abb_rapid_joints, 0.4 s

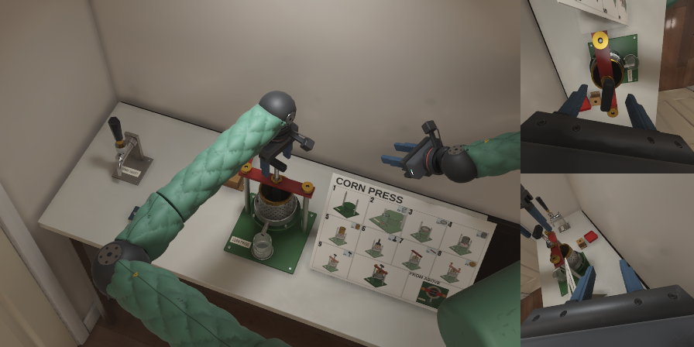R joints 102 51 -128 123 10 -34 -89, 753 -142 1137, 69 45 -56, 54 -84 -1, 44. L joints 68 38 -72 98 73 -95 90, 806 149 1117, 0 -1 -100, -55 84 0, 69. Torso joints 901. Base. Camera -145 404 2482, 56 -12 -82, -23 -97 -1
T_ROB_R: MoveAbsJ [101.6,50.7,-127.9,123.4,9.7,-34.5,-88.7], vmax, fine, tool0;
T_ROB_R: g_MoveTo 44.0;
T_ROB_L: MoveAbsJ [68.0,38.0,-72.4,98.1,73.2,-95.2,89.7], vmax, fine, tool0;
T_ROB_L: g_MoveTo 68.9;
Set_torso [900.9];
Set_base [0.0,0.0,0.0];

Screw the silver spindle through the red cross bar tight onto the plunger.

T_ROB_L: MoveAbsJ [68.4,38.0,-73.1,98.0,73.5,-94.9,81.0], vmax, fine, tool0;
T_ROB_L: g_MoveTo 28.9;
Set_base [0.0,0.1,0.0];
